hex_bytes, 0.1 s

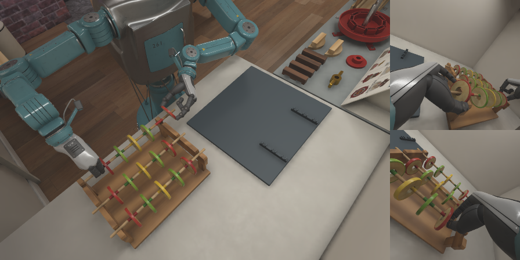R -320 619 292, 0 100 0, 71 0 -71, 0, tips 16 36 125, 17 54 126, 6 45 67. L -121 615 495, -67 28 -68, -71 0 70, 40, tips 15 -9 124, 15 -84 125, 7 -44 67. Base. Camera 742, -6 83 56, 100 7 0

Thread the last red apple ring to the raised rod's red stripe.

7C28007A6800800800FF680080080080080080080080080087680284C8007AA7FEBCE800800800800800800800800800800800800
